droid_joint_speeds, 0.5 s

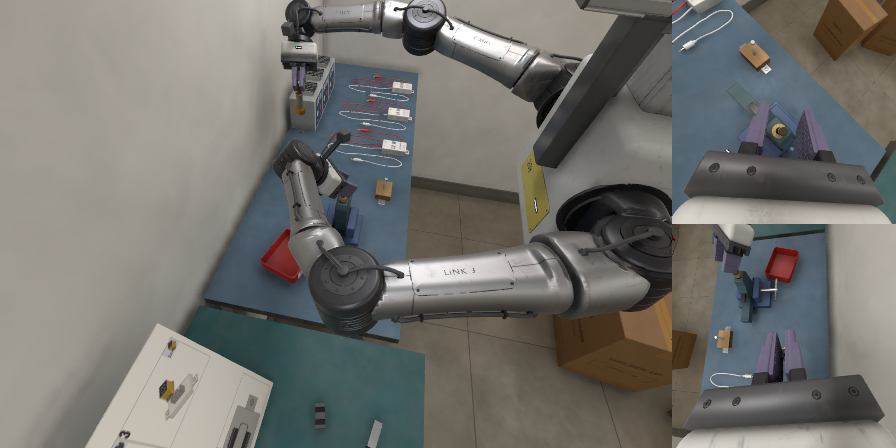R joints 101 22 -124 34 -12 91 -100, 687 -212 310, -19 72 -67, 97 25 0, 7. L joints 80 24 -89 84 129 -78 96, 483 5 191, -55 -51 -67, -68 73 0, 36. Torso joints 338. Base. Camera 361 558 735, 16 -61 -78, -96 -29 3

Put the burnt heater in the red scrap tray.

[0.00, 0.00, 0.00, 0.00, 0.00, 0.00, 0.00, 1.00, -0.01, 0.00, 0.00, 0.00, 0.00, 0.00, -0.01, 1.00, 0.000, 0.000, 0.000, 0.000]
